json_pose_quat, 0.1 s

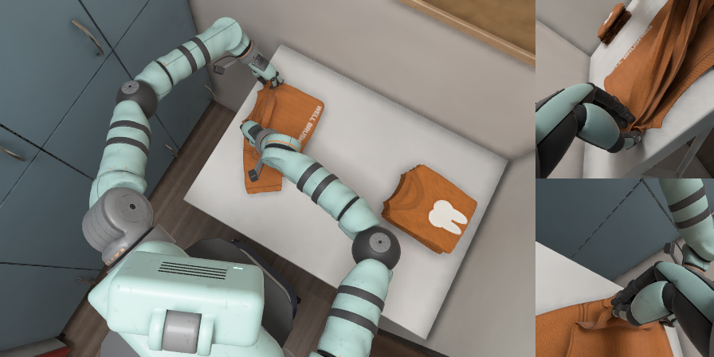R 414 240 67, 6 8 -99, 19 98 9, 0, tips 11 32 104, 18 40 105, 3 39 105. L 576 329 16, 8 -9 -99, -29 95 -11, 13, tips 13 -25 104, 18 -50 105, 4 -52 105. Base. Camera 174 -37 1146, 17 16 -97, 68 -74 0
{"right": {"position": [0.414, 0.240, 0.067], "rotation": [0.024, 0.098, 0.994, 0.045], "gripper": 0.000, "thumb": [0.011, 0.032, 0.104], "index": [0.018, 0.040, 0.105], "middle": [0.003, 0.039, 0.105]}, "left": {"position": [0.576, 0.329, 0.016], "rotation": [0.032, -0.147, 0.987, -0.051], "gripper": 0.013, "thumb": [0.013, -0.025, 0.104], "index": [0.018, -0.050, 0.105], "middle": [0.004, -0.052, 0.105]}, "base": [0.000, 0.000, 0.000]}

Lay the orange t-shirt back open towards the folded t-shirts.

{"right": {"thumb": [0.017, 0.065, 0.086], "index": [0.014, 0.018, 0.092], "middle": [0.005, 0.028, 0.098]}, "left": {"position": [0.576, 0.330, 0.012], "rotation": [0.031, -0.146, 0.988, -0.048], "gripper": 0.006, "thumb": [0.013, -0.029, 0.104], "index": [0.018, -0.045, 0.105], "middle": [0.004, -0.048, 0.106]}}
